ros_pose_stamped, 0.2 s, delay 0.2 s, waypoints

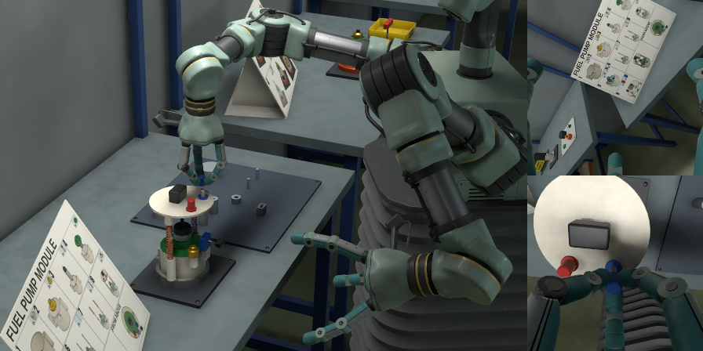R 548 -75 229, 0 0 -100, -78 -63 0, 10, tips 0 -13 146, 10 6 146, -12 6 146. L 388 480 331, 82 -43 -37, -56 -72 -41, 142, tips 0 82 147, 71 -41 147, -71 -41 147. Base. Camera 575 1544 1062, -9 -89 -46, -100 9 2
right_pose: {position: {x: 0.5477, y: -0.0746, z: 0.2286}, orientation: {x: 0.903, y: -0.430, z: 0.000, w: 0.000}}
right_gripper: {position: 0.0096}
right_thumb: {thumb_x: 0.0000, thumb_y: -0.0134, thumb_z: 0.1456}
right_index: {index_x: 0.0103, index_y: 0.0059, index_z: 0.1459}
right_middle: {middle_x: -0.0117, middle_y: 0.0060, middle_z: 0.1460}
left_pose: {position: {x: 0.3877, y: 0.4801, z: 0.3311}, orientation: {x: 0.738, y: -0.374, z: 0.561, w: 0.009}}
left_gripper: {position: 0.1421}
left_thumb: {thumb_x: 0.0000, thumb_y: 0.0820, thumb_z: 0.1466}
left_index: {index_x: 0.0711, index_y: -0.0411, index_z: 0.1465}
left_middle: {middle_x: -0.0711, middle_y: -0.0411, middle_z: 0.1465}
base: {forward: 0.0000, left: 0.0000, turn_left: 0.000}

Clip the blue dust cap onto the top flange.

right_pose: {position: {x: 0.5472, y: -0.0746, z: 0.2278}, orientation: {x: 0.903, y: -0.430, z: 0.002, w: 0.000}}
right_gripper: {position: 0.0000}
right_thumb: {thumb_x: 0.0000, thumb_y: -0.0023, thumb_z: 0.1397}
right_index: {index_x: -0.0043, index_y: -0.0013, index_z: 0.1377}
right_middle: {middle_x: 0.0027, middle_y: -0.0035, middle_z: 0.1369}
left_pose: {position: {x: 0.3876, y: 0.4809, z: 0.3308}, orientation: {x: 0.738, y: -0.374, z: 0.562, w: 0.008}}
base: {forward: 0.0000, left: -0.0001, turn_left: 0.000}
